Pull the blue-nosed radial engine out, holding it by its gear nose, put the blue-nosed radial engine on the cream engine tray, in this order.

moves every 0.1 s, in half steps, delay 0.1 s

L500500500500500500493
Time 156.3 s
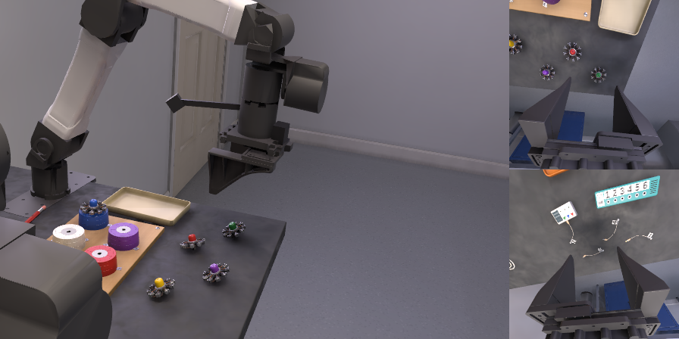C522 R447590313497600501532499595075 L494591454498600500532501595075

L492500501
L482500500500500500486
L458502499
L433500497500500498494
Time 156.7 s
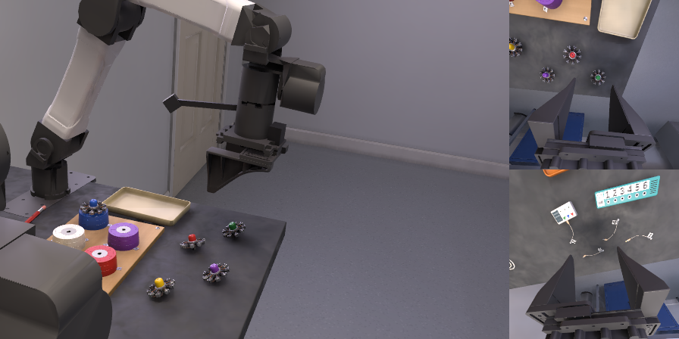C522 R447590313497600501532499595075 L492592454498600500532501595061

L411500497
L401502497499500496493
L393506498
L389508496500500498493
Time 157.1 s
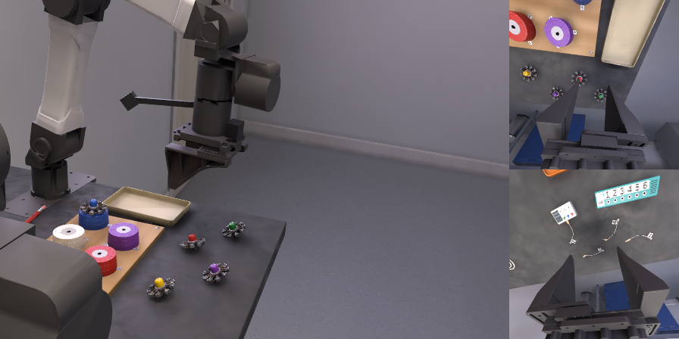C522 R447590313497600501532499595075 L474592453499600500532501595048

L393510498
L401512501502498498493
L415514501
L430514501
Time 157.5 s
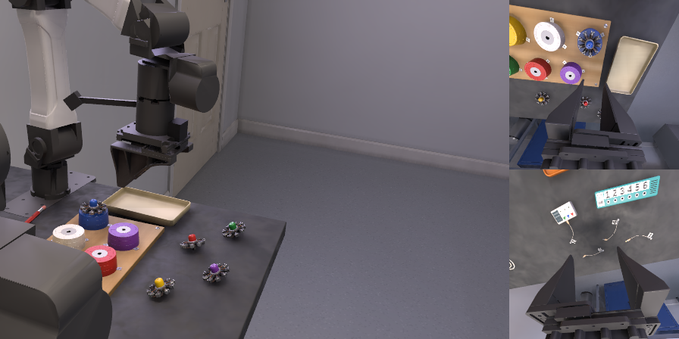C522 R447590313497600501532499595075 L453594452499600500532500595034

L450512500
L468508500500500498500
L482504500
L492502503
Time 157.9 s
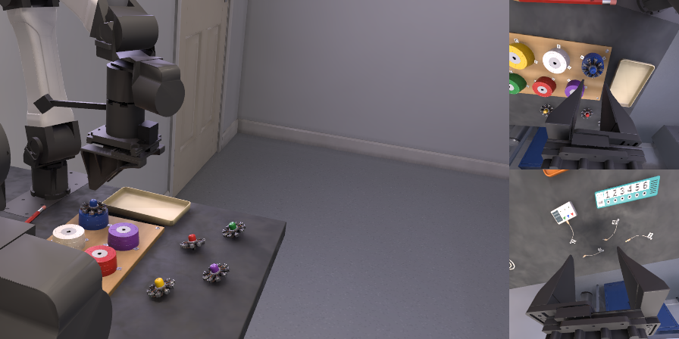C522 R447590313497600501532499595075 L444596452499600500532500595034

hold
hold
L500502500
L496512499
L494520497499500496500
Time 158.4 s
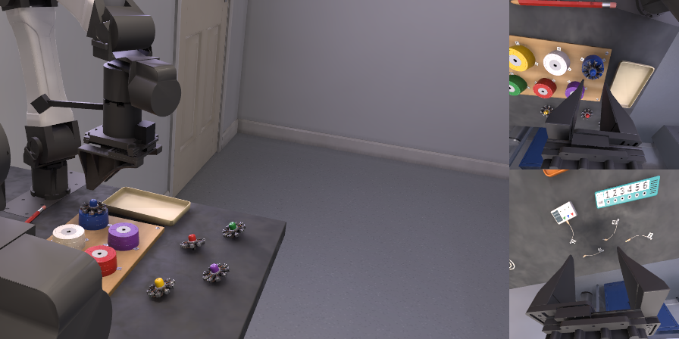C522 R447590313497600501532499595075 L443596452499600500532500595034

L494528499
L496532497499500496500
L498530498
L498524498
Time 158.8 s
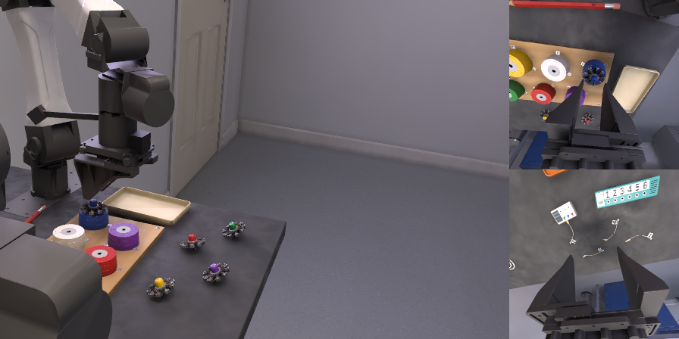C522 R447590313497600501532499595075 L442601451501600500532500595034

L500518500
L500512502
hold
hold
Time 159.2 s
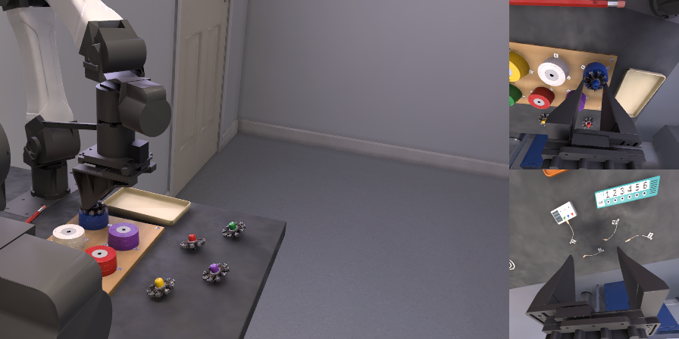C522 R447590313497600501532499595075 L442604451501600499532501595034

L500504502
hold
L500504502502500500466
hold
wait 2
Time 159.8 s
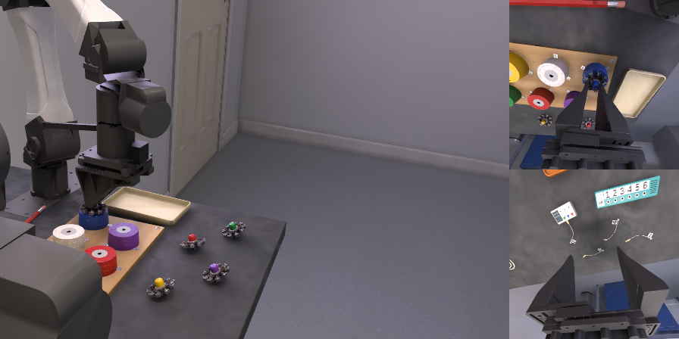C522 R447590313497600501532499595075 L442605452501600500532500595011

hold
L500496498
L500490500
L502482500
L502472498
L502462498
L502458498
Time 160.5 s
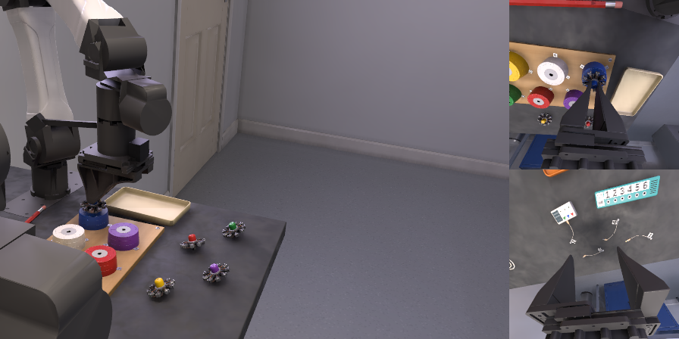C522 R447590313497600501532499595075 L442602452501600500532499595011

L498466500
L496474502
L498484502
L500490500
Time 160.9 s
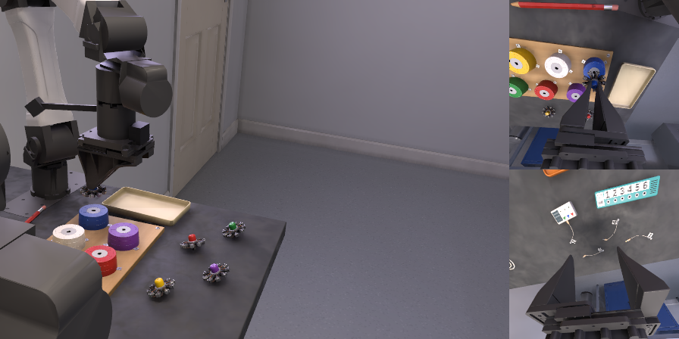C522 R447590313497600501532499595075 L442596452501600500532500595011

hold
hold
L509494509
L519492522
L538494542
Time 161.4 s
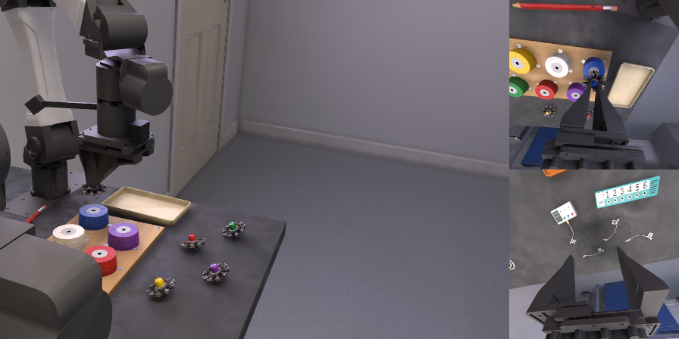C522 R447590313497600501532499595075 L442596452501600500532500595011

L552500558
L560510573
L562524577
L552542560
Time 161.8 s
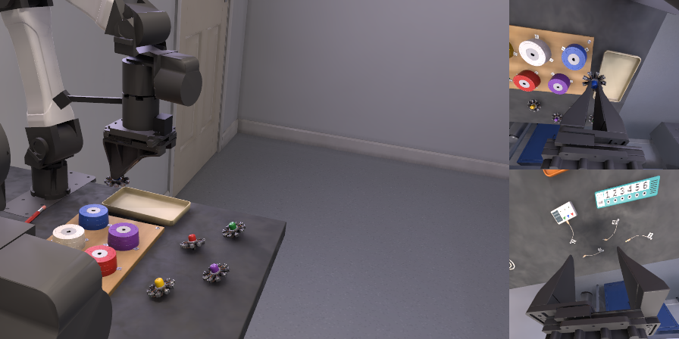C522 R447590313497600501532499595075 L451596463502600500531499595011

L535556540
L515552522
L503540508
L500530500
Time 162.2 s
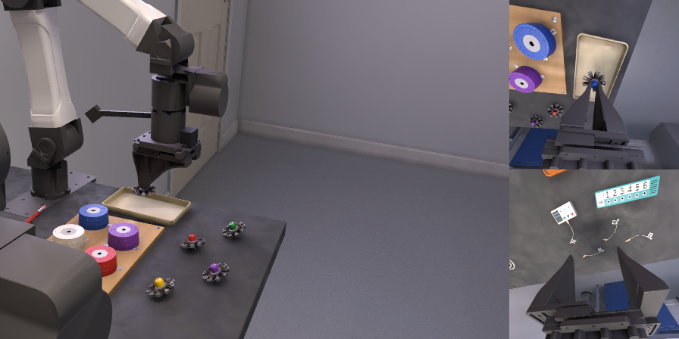C522 R447590313497600501532499595075 L459605472502600500532499595011

L500528498
L498522498
L498518498
hold
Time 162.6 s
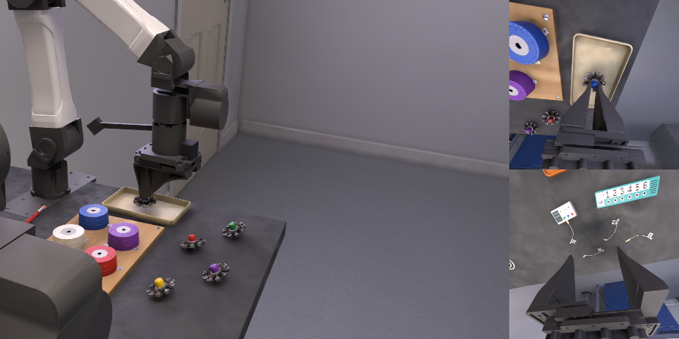C522 R447590313497600501532499595075 L460610472502600500531499595011

hold
L498508498498500500522
hold
hold
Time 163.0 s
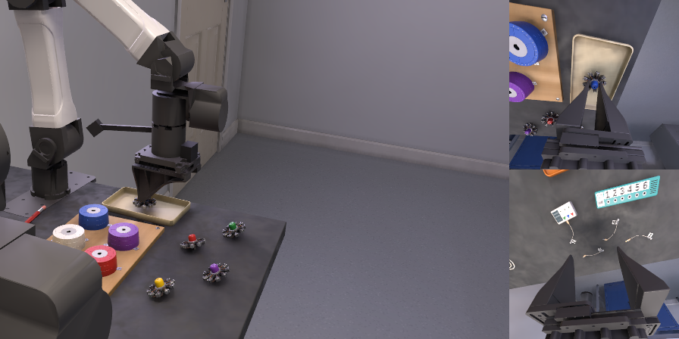C522 R447590313497600501532499595075 L459611472502600500531499595029

hold
L502502498
L502494498
L502480498498500500514
L504458498
L504436498498500498528
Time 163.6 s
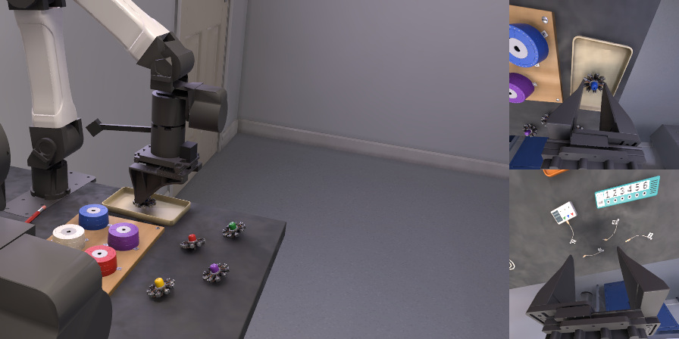C522 R447590313497600501532499595075 L459610473501600501531499595033

L504422498
L502418498498502500515
L500434498
L498454498498500500500
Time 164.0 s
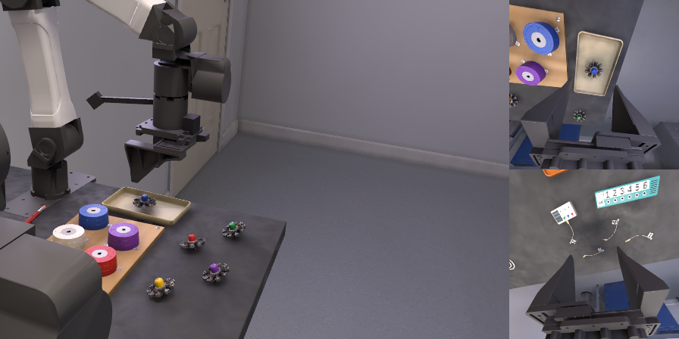C522 R447590313497600501532499595075 L460596473502600501532499595075

L498476498
hold
hold
hold
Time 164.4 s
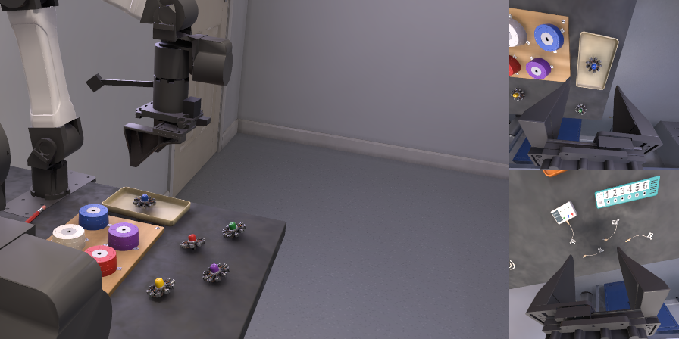C522 R447590313497600501532499595075 L459591473501600501532499595075

hold
hold
hold
hold
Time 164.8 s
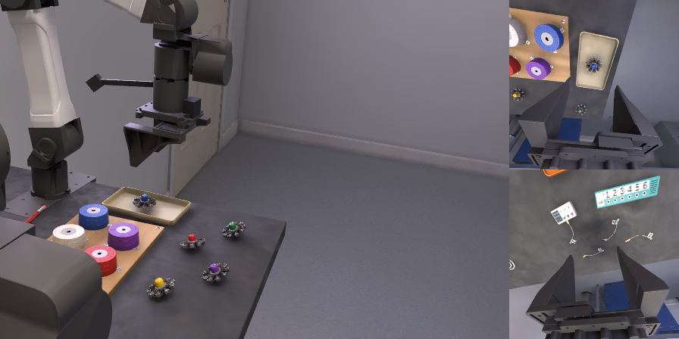C522 R447590313497600501532499595075 L459591473501600501532499595075

hold
hold
hold
hold
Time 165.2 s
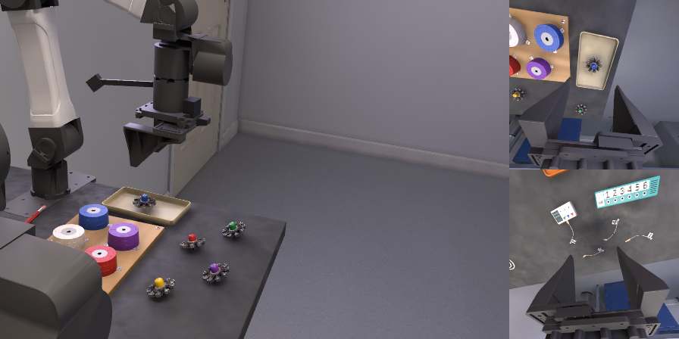C522 R447590313497600501532499595075 L459591473501600501532499595075

done
